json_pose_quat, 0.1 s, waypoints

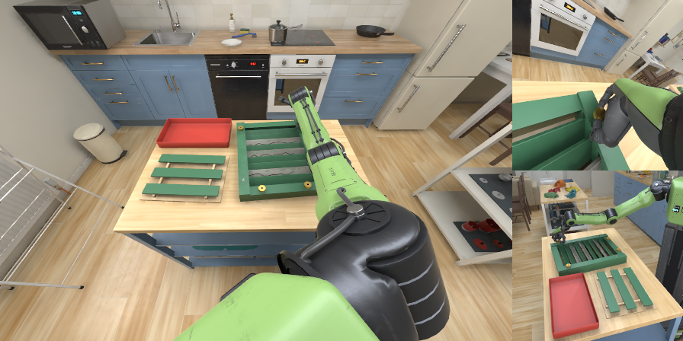R 552 -625 52, 0 0 -100, 20 -98 0, 9, tips 16 30 106, 19 65 108, 6 44 72, -10 41 65. Base. Head -35 52. Camera 112 -43 585, 51 -35 -79, -57 -82 0
{"arm": {"position": [0.552, -0.625, 0.052], "rotation": [0.001, -0.995, -0.102, 0.001], "gripper": 0.009, "thumb": [0.016, 0.030, 0.106], "index": [0.019, 0.065, 0.108], "middle": [0.006, 0.044, 0.072], "ring": [-0.010, 0.041, 0.065]}, "base": [0.000, 0.000, 0.000], "head": [-0.609, 0.906]}

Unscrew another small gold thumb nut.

{"arm": {"gripper": 0.014, "thumb": [0.016, 0.027, 0.106], "index": [0.019, 0.069, 0.108], "middle": [0.006, 0.044, 0.071], "ring": [-0.010, 0.041, 0.064]}, "head": [-0.608, 0.906]}
